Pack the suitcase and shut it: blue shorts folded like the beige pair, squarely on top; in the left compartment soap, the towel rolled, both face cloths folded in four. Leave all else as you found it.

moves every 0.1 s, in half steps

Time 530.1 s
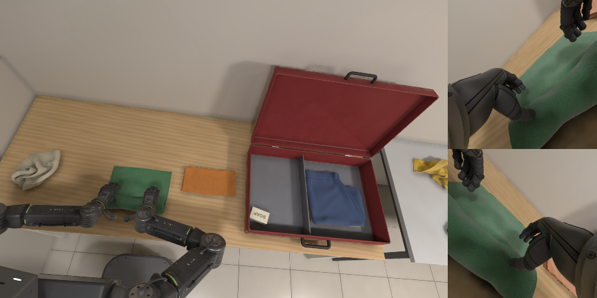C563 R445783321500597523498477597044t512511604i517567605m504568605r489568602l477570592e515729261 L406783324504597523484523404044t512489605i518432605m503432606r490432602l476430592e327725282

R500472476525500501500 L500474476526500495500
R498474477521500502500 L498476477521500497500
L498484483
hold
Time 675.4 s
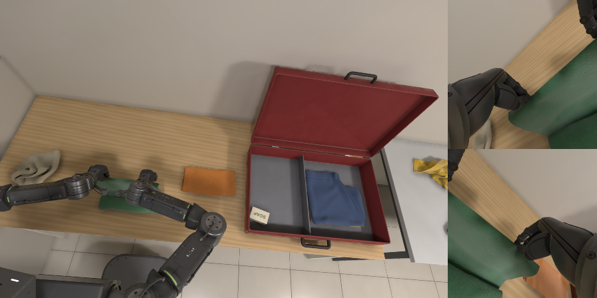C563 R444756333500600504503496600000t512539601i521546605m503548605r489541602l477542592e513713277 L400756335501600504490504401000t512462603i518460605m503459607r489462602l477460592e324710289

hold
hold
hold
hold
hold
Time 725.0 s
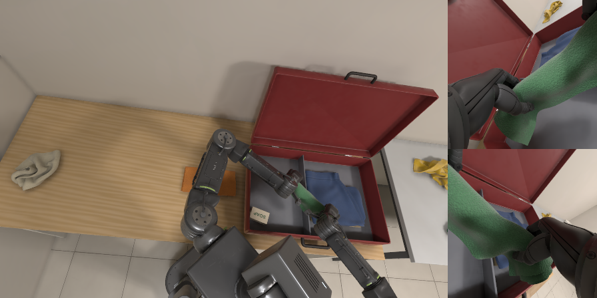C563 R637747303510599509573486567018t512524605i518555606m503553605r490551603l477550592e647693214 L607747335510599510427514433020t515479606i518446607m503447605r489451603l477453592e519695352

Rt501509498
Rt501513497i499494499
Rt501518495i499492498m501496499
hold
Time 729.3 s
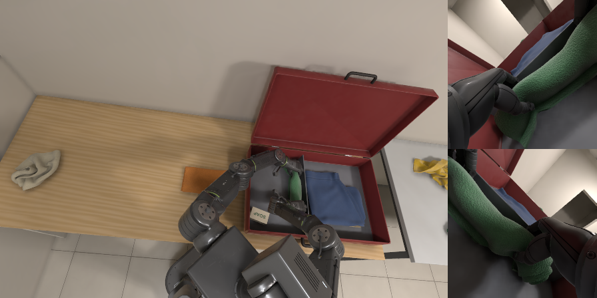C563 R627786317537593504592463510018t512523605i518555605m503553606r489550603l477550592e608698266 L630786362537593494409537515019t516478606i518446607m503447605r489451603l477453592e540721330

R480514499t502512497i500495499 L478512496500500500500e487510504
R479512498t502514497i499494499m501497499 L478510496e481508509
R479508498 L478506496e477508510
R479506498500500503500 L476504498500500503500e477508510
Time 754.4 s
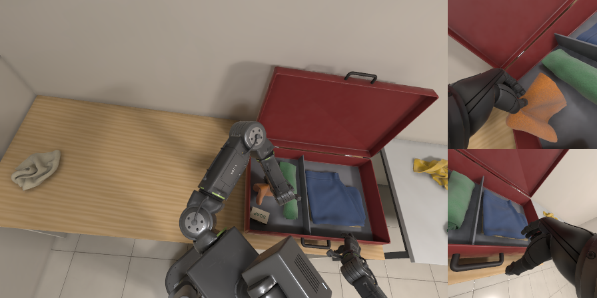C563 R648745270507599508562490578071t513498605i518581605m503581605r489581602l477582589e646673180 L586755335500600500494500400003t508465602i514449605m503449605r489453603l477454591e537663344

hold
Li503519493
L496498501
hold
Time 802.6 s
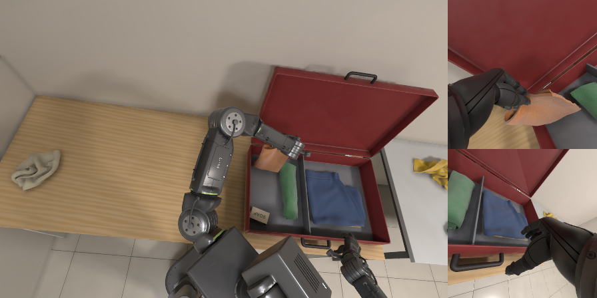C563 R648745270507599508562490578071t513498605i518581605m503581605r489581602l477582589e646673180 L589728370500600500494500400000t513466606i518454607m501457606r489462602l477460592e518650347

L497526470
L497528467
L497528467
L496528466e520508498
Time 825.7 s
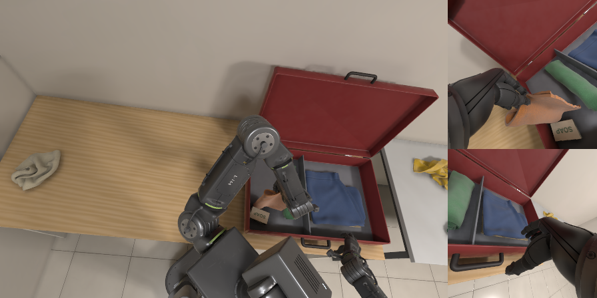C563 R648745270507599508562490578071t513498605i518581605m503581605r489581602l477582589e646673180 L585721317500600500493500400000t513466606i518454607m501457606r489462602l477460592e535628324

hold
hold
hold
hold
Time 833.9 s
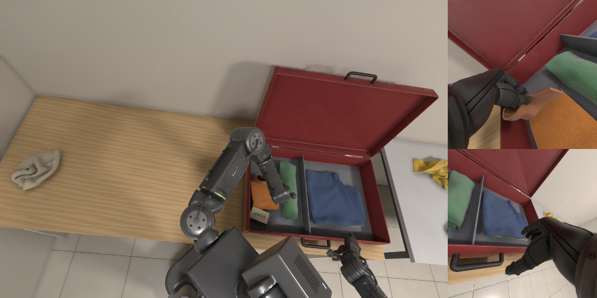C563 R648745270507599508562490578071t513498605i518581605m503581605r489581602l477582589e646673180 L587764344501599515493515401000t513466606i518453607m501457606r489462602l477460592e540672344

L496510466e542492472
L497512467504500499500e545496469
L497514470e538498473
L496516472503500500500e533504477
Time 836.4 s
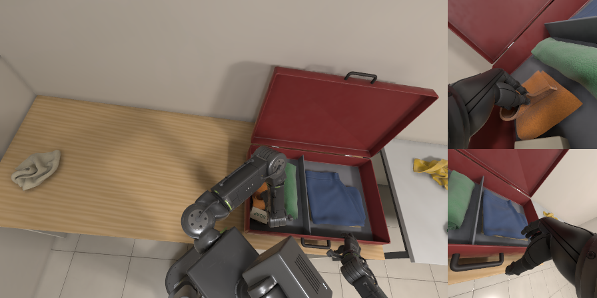C563 R648745270507599508562490578071t513498605i518581605m503581605r489581602l477582589e646673180 L587779325501598518494518402000t513466606i518453607m501457606r489462602l477460592e559679330

L499512484e513508485
L498512486501500499500e513508485
L498512486e512508486
L498512489e513514482
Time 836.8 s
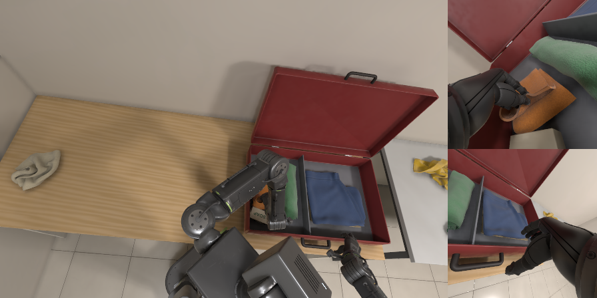C563 R648745270507599508562490578071t513498605i518581605m503581605r489581602l477582589e646673180 L587781322501598518494518402000t513466606i518453607m501457606r489462602l477460592e561681327

L499512487
L499512487
hold
hold
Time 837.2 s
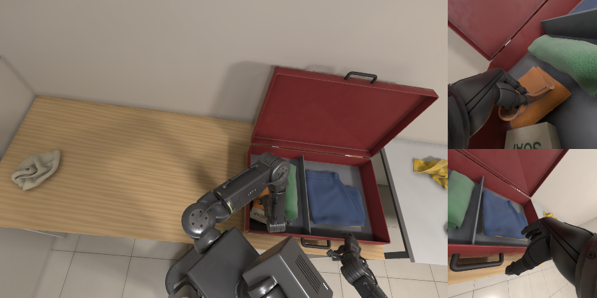C563 R648745270507599508562490578071t513498605i518581605m503581605r489581602l477582589e646673181 L587783321501598518494518402000t513466606i518453607m501457606r489462602l477460592e562683325

L499500499
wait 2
L499498499t504467483i498521491m503509495r500498500l499499500
L497498497t502485493i499508496m502500497r500494500l496490501
L497496497t500507498i500493499m501489499r499486501l498482501
L497496497t500514499i500488500r500479501l500482500
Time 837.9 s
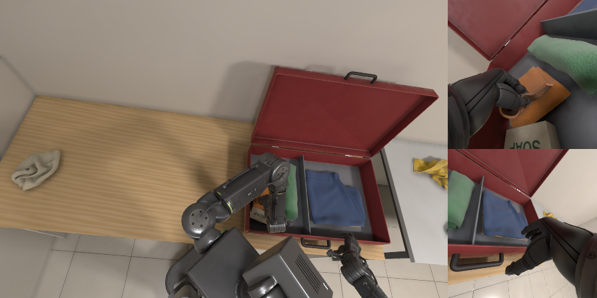C563 R648745270507599508562490578071t513498605i518581605m503581605r489581602l477582589e646673181 L588782320501598518494518402004t513468605i518450606m502451605r489453603l474448593e562683325

L497496497t500516499i500486499m502487499r500484501l502488499e507498490
L497496497i499492499r501491499
L496494496t500505500i500498499m501495500l501498499
L497492494t499500500i500502499
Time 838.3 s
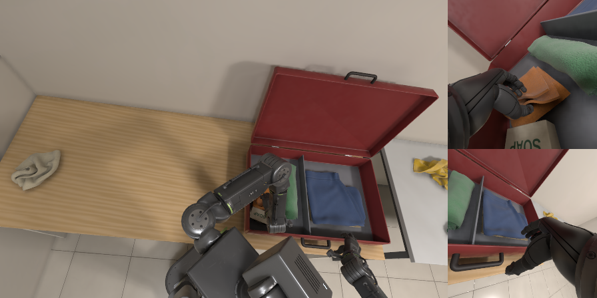C563 R648745270506599508562490578071t513498605i518581605m503581605r489581602l477582589e646673180 L587782320501598518494518402028t513481604i518440605m504441605r490441602l477440592e563682324

L496486493t500503500i500497500m500496501r500496500l500495500
L495482494499500501500i500497500m500497500
L495476494496500501500t500503500
L495474494494500500500
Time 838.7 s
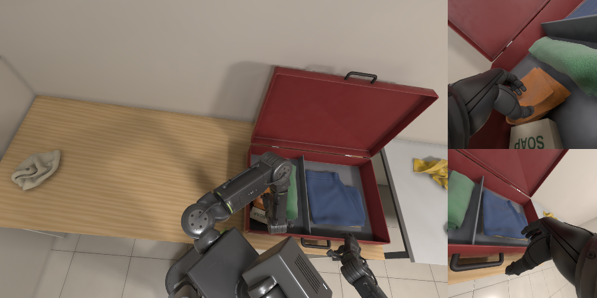C563 R648745270507599508562490578071t513498605i518581605m503581605r489581602l477582589e646673180 L587779319501599517494517402033t513484604i518438605m504438605r489437602l477435592e563680324

L497468494494500500500
L497464497494500500500t500503500i500497500m500497500r500497500l500498500
L496460501492504500500t500505500i500495500m500495500r500495500l500495500
L494456508490506501500i500495500m500495500
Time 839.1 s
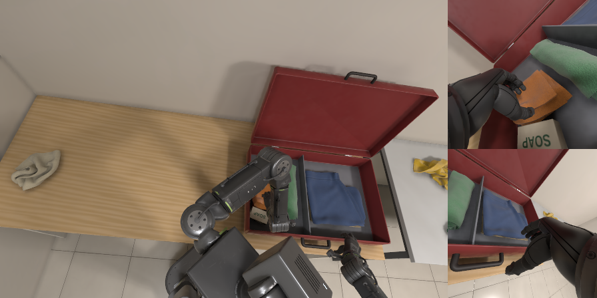C563 R648745270506599508562490578071t513498605i518581605m503581605r489581602l477582589e646673180 L587773318501599513493513401040t513487604i518434605m503434605r489434602l477432592e561675327

L492452512487508501500e469446526
L491448517487508501500
L492446518487508501500e455448534
L492444518489510502500e449452536
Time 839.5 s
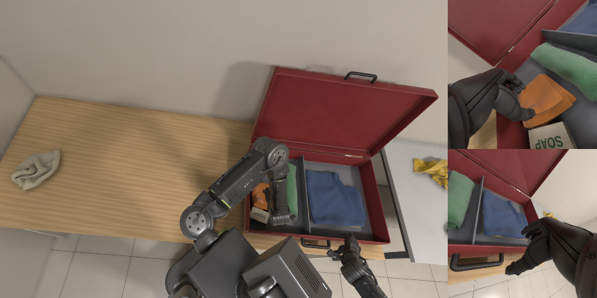C563 R648745270506599508562490578071t513498605i518581605m503581605r489581602l477582589e646673180 L586765320501600506488506401044t513489604i518432605m503432605r489432602l477430592e555666331

L494444520489510502500e448450532
L492448518489510502500
L492464512490506501500
L495480507
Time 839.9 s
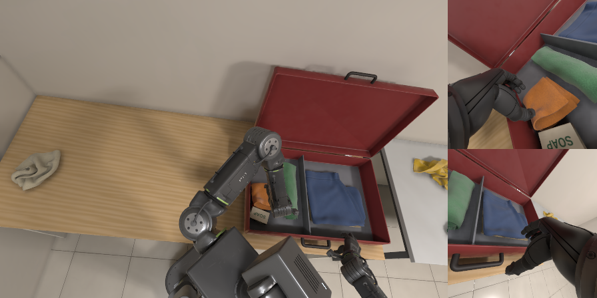C563 R648745270507599508562490578071t513498605i518581605m503581605r489581602l477582589e646673180 L585758323500600500483500401044t513489604i518432605m503432605r489432602l477430592e547659336

L497492503
hold
hold
hold
L490508498502500509500t500494500i500505500m500505500r500505500l500504500
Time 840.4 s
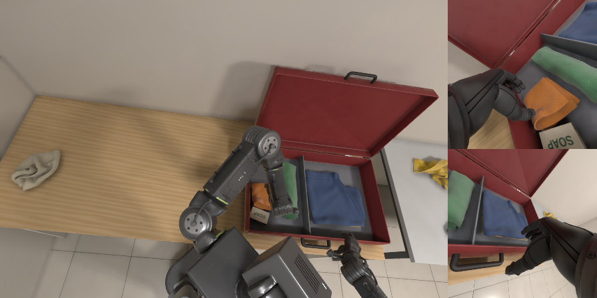C563 R648745270507599508562490578071t513498605i518581605m503581605r489581602l477582589e646673180 L585757323500600500483500401044t513489604i518432605m503432605r489432602l477430592e546658337

L486518497502498517500
L483526494503498524500i500505500m500505500r500505500
L483530494505496526500i500501500m500501500r500503500l500504500
L483532494503496527500t501488498i500507499m500503499
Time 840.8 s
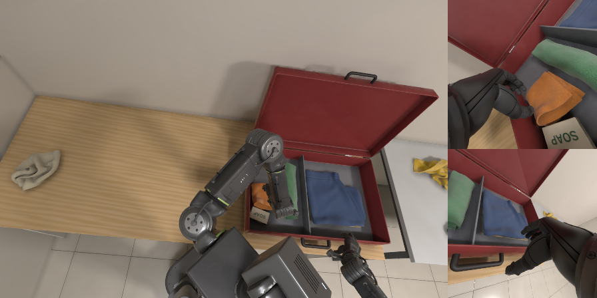C563 R648745270507599508562490578071t513498605i518581605m503581605r489581602l477582589e646673180 L583761322489599501484500401033t513483604i518437605m503437605r489438602l477435592e550661335

L482530495504496528500t500498500i500502500m500501500
L480530494504498528500t501487497i500508498m500504499
L482528495505498526500t499505501i500498501m500501501
L485522495503498519500
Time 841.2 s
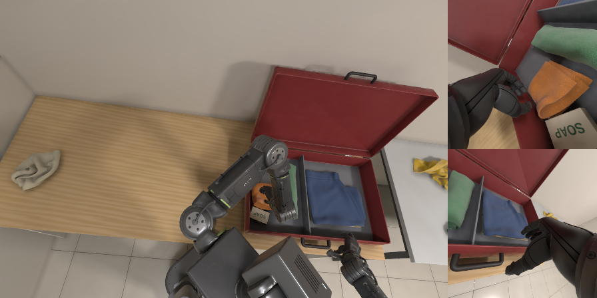C563 R648745270507599508562490578071t513498605i518581605m503581605r489581602l477582589e646673180 L580766322474596504486500401020t513474603i518443604m504440605r489439602l477437592e555665332

Li500496501
hold
hold
hold
L496510504t501496500i500502500m500501500r500502500l500502500
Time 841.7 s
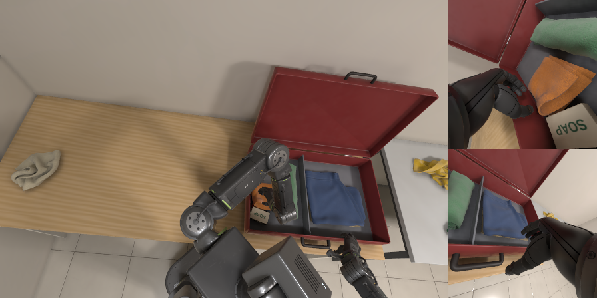C563 R648745270507599508562490578071t513498605i518581605m503581605r489581602l477582589e646673180 L579767321469595504487500401030t512482605i518439605m504440606r489439602l477437592e556667331

L493520507500498503500t501491498i500504499m500503499
L491528511500496503500t501497500i500501500m500501500r500502500
L490532509500496503500t500501500i500501500m500501500e506526500
L490534512500496503500e509522495
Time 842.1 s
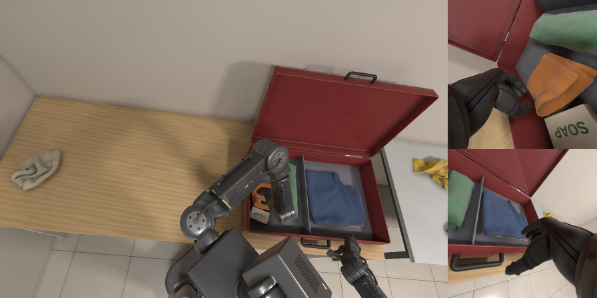C563 R648745270507599508562490578071t513498605i518581605m503581605r489581602l477582589e646673180 L578771323468595504489500401023t513477604i518441605m504441605r490441602l477439592e556670331

L490532509500496503500e509524495
L491530508500498503500e506526497
L493526504t500501500
L494524503
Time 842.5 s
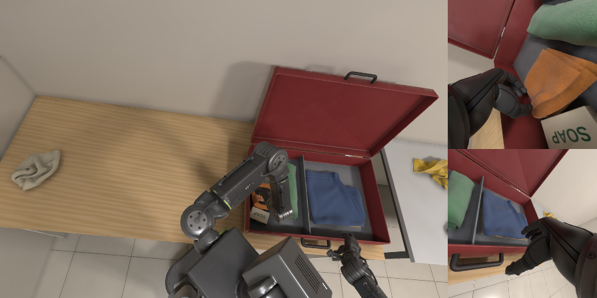C563 R648745270507599508562489578071t513498605i518581605m503581605r489581602l477582589e646673180 L577776324466594503490500400025t513479604i518442605m504441605r490441602l477439592e557674331

L497524500
L497522500
L496522498
L497522500
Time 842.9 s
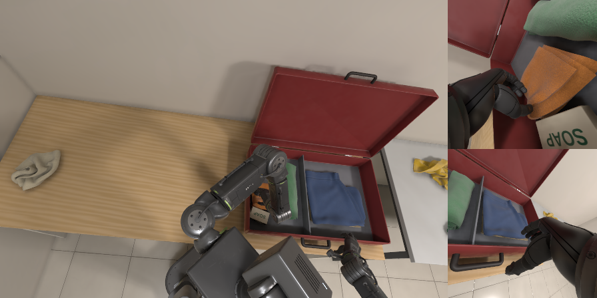C563 R648745270507599508562490578071t513498605i518581605m503581605r489581602l477582589e646673180 L577780324466594503490500400026t512480604i518442605m504441605r490441602l477439592e558677330

L497522500
L497524500
L496522501
L494522500
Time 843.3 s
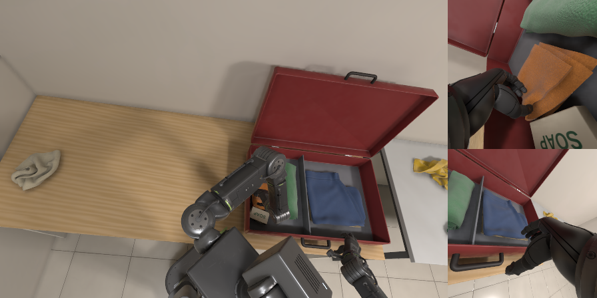C563 R648745270507599508562490578071t513498605i518581605m503581605r489581602l477582589e646673180 L577784324466594503490500401026t512480604i518442605m504441605r490441602l477439592e558681330

L494522500
L497516500
hold
Li500499500
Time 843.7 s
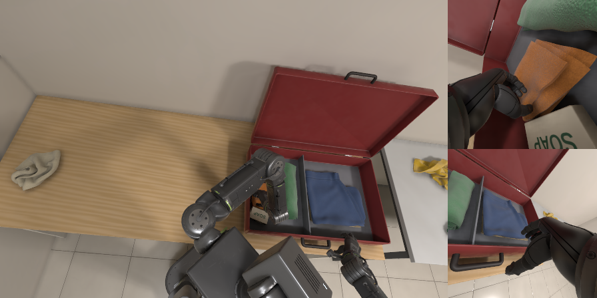C563 R648745270507599508562490578071t513498605i518581605m503581605r489581602l477582589e646673180 L576787324466594503490500400025t512480604i518442605m504442605r490441602l477439592e559683329

hold
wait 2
L497490500
L499478501
L500466500
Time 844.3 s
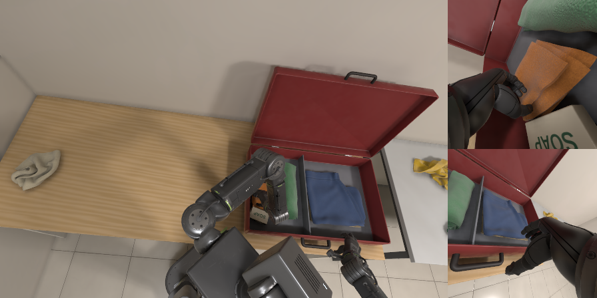C563 R648745270507599508562490578071t513498605i518581605m503581605r489581602l477582589e646673180 L577786324466594503490500401026t512480604i518441605m504442605r490441602l477439592e558682330

L500462500
L500460500e497468503
L500460500e497468503
L500460500e499464499
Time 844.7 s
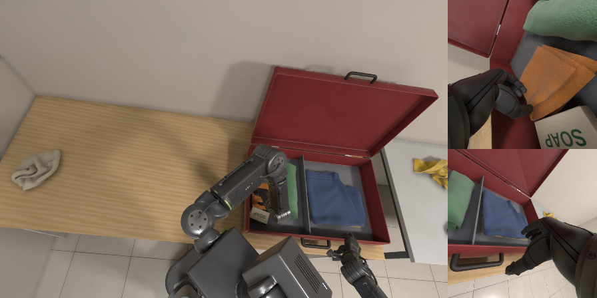C563 R648745270507599508562490578071t513498605i518581605m503581605r489581602l477582589e646673180 L577780324466594503490500401026t512480604i518441605m504442605r490441602l477439592e558677331

L500460500t500503500i500497500m500497500r500497500l500497500e496468501
L501458499500500494500t500504500i500496500m500496500r500496500l500496500
L501452499499502490500
L501448499498504486500
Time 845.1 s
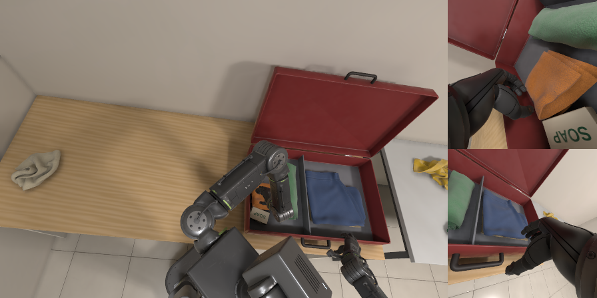C563 R648745270506599508562490578071t513498605i518581605m503581605r489581602l477582589e646673180 L578773324468595503490500401032t512483604i518438605m503438605r489437602l477436592e556671331

L503448497499504484500
L503448497499504484500
L503450497499504484500
L501464499498502489500
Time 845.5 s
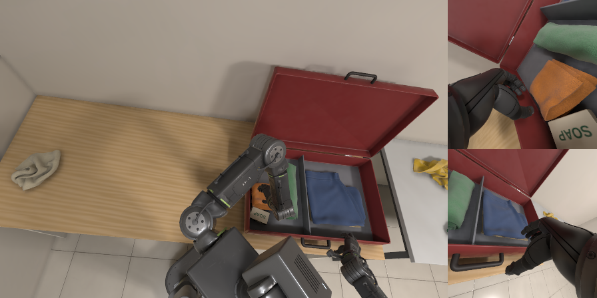C563 R648745270506599508562490578071t513498605i518581605m503581605r489581602l477582589e646673180 L579765324477597503487500401033t512484604i518437605m503438605r489437602l477435592e552664333

hold
hold
hold
hold
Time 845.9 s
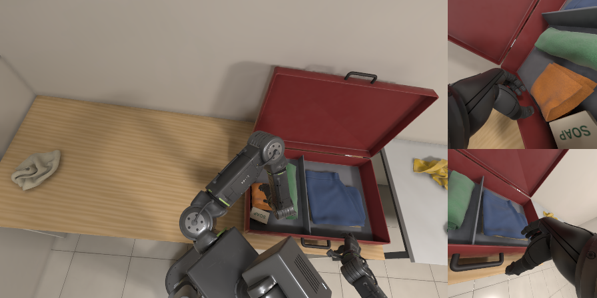C563 R648745270507599508562490578071t513498605i518581605m503581605r489581602l477582589e646673180 L579762323480598502487500401033t512484604i518437605m503438605r489437602l477435592e551662334

L487482504499508493500t500506500i500495500m500494500r500495500l500495500e484478506
L476466509498514486500t500511500i500489500m500489500r500489500l500489499e461460520
L467452511497520479500t500515500i500486500m500486500r500487500l500487498e441448527
L463448513494522476500r500489500e428448528
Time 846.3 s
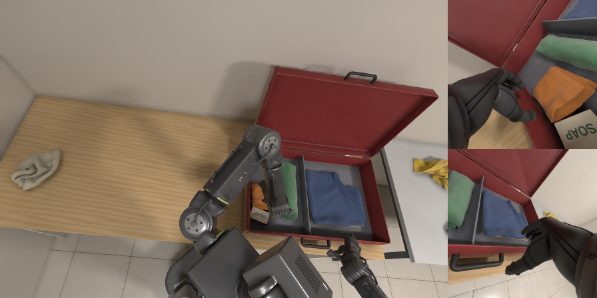C563 R648745270506599508562490578071t513498605i518581605m503581605r489581602l477582589e646673180 L576757325488599503479500402056t512495604i518426605m503426606r489426602l476424591e546657337

L463448513494522476500e419452531
L466452510494522479500
L474466505496514484500
L486480502498508491500
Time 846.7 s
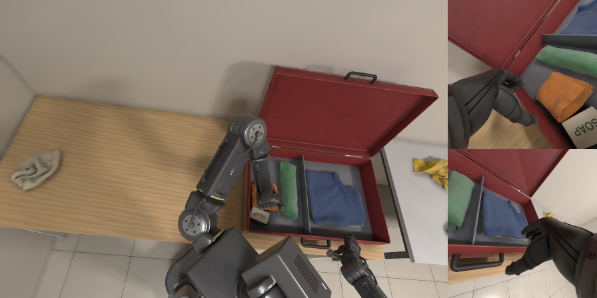C563 R648745270507599508562490578071t513498605i518581605m503581605r489581602l477582589e646673180 L572750326499600500469500405064t512499604i518423605m503423605r489422602l477421590e534650341

L493492501
hold
hold
hold
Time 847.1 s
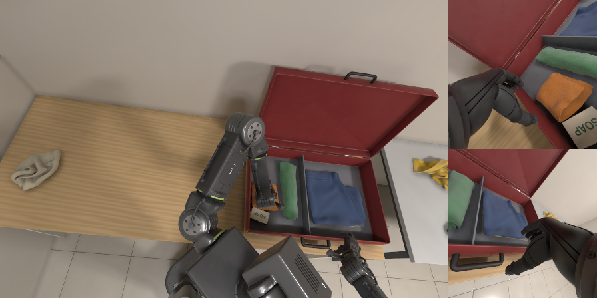C563 R648745270507599508562490578071t513498605i518581605m503581605r489581602l477582589e646673180 L572750327500600500468500405064t512499604i518423605m503423605r489422602l477421590e532649342

B499502502
B498506509
B495513519
B493520529
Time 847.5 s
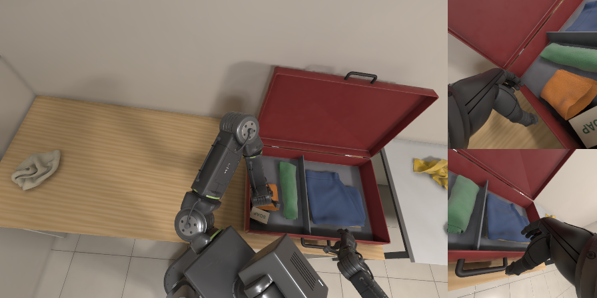C563 R644745276506599509559490580071t513498605i518581605m503581605r489581602l477582589e645673185 L565750330499600500472500404064t512499604i518423605m503423605r489422602l477421590e526649343

B490527539
B487534548
B484540556
B482544563
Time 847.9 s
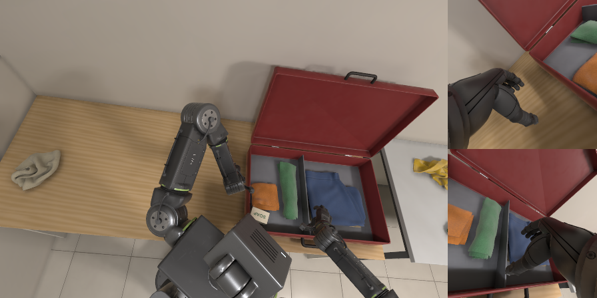C563 R621745300505599509547490588071t513498605i518581605m503581605r489581602l477582589e636673208 L535750342500600500486500401064t512499604i518423605m503423605r489422602l477421590e497649349

B480548570
B478551575
B477554579
B476556582
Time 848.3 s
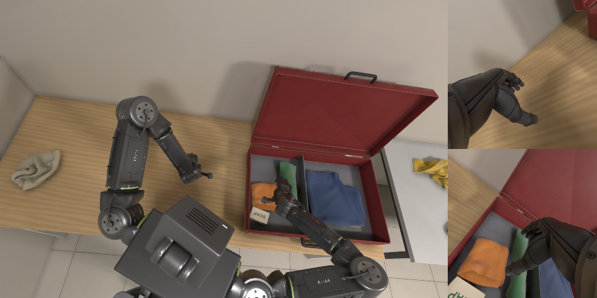C563 R580745329503599510526490596071t513498605i518581605m503581605r489581602l477582589e617673241 L487750350500600500508500400064t512499604i518423605m503423605r489422602l477421590e451649349

B475557584
B475557584
B476557582
B477555580
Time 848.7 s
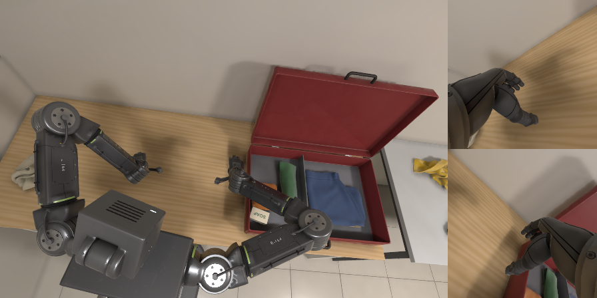C563 R529745349500599510502490599071t513498605i518581605m503581605r489581602l477582589e587673273 L434750348500600500532500405064t512499604i518423605m503423605r489422602l477421590e399649338

B478552576
B479549571
B481545565
B484540558
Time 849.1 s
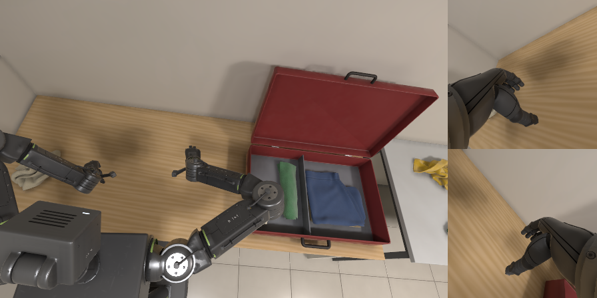C563 R484744356499599510482490598071t513498605i518581605m503581605r489581602l477582589e555673294 L391750335500600500551500414064t512499604i518423605m503423605r489422602l477421590e358649318

B487534550
B489528541
B492522531
B495515521
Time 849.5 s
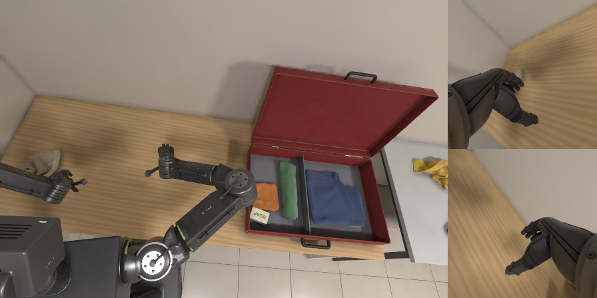C563 R459744356497599510471490595071t513498605i518581605m503581605r489581602l477582589e534673303 L369750325500600500560500420064t512499604i518423605m503423605r489422602l477421590e336649302

B497508511
hold
hold
hold
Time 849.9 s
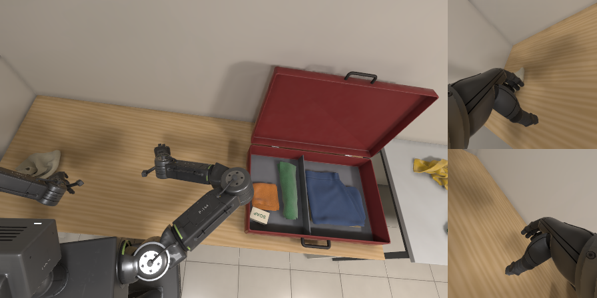C563 R458745356497599510470490595071t513498605i518581605m503581605r489581602l477582589e531673304 L368750324500600500561500421064t512499604i518423605m503423605r489422602l477421590e333649299

hold
hold
L492500497
L469502502e454520480
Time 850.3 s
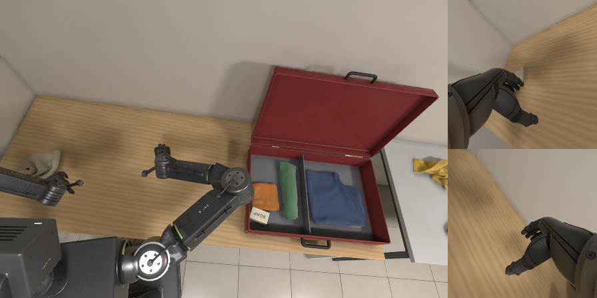C563 R457745356497599510470490595071t513498605i518581605m503581605r489581602l477582589e531673304 L367750324500600500561500421064t512499604i518423605m503423605r489422602l477421590e333649299

L442506505500502500500e408540454
L416508506e381556430
L402510506500504500500e380560414
L399510506e392556406
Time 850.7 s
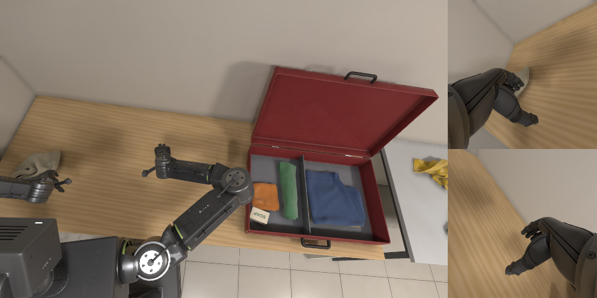C563 R457745356497599510470490595071t513498605i518581605m503581605r489581602l477582589e531673304 L355751326500600499560499420064t512499604i518423605m503423605r489422602l477421590e317656290

L402512506e406554404
L405510509503502500500e419550403
L405510509503504500500e430552401
L405510509e439554401
